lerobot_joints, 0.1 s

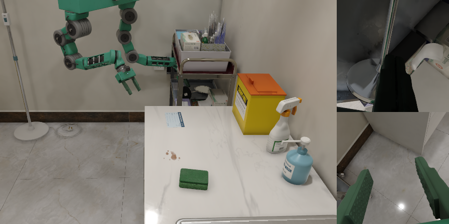R joints -1 -60 67 105 150 81 -14, 449 -253 810, 70 -9 -71, -14 -99 0, 60. L joints 49 -14 21 76 75 -83 -136, 426 461 555, 73 -27 -63, 66 -1 75, 0. Torso joints 124. Base. Camera 1500 -1530 1647, -46 73 -51, 83 55 4
{"right_j1.pos": -1.4, "right_j2.pos": -59.5, "right_j3.pos": 67.0, "right_j4.pos": 105.4, "right_j5.pos": 150.2, "right_j6.pos": 80.8, "right_j7.pos": -13.8, "right_grip.pos": 57, "left_j1.pos": 49.3, "left_j2.pos": -14.1, "left_j3.pos": 20.7, "left_j4.pos": 76.2, "left_j5.pos": 74.5, "left_j6.pos": -82.7, "left_j7.pos": -136.1, "left_grip.pos": 0, "t1.pos": 124.4, "forward.pos": 0.0, "left.pos": 0.0, "turn_left.pos": 0.0}

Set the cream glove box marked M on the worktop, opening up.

{"right_j1.pos": -1.3, "right_j2.pos": -59.6, "right_j3.pos": 67.0, "right_j4.pos": 105.5, "right_j5.pos": 150.2, "right_j6.pos": 80.8, "right_j7.pos": -13.9, "right_grip.pos": 57, "left_j1.pos": 49.3, "left_j2.pos": -6.7, "left_j3.pos": 20.3, "left_j4.pos": 69.2, "left_j5.pos": 69.2, "left_j6.pos": -85.6, "left_j7.pos": -131.2, "left_grip.pos": 34, "t1.pos": 124.4, "forward.pos": 0.3, "left.pos": 0.1, "turn_left.pos": 0.0}
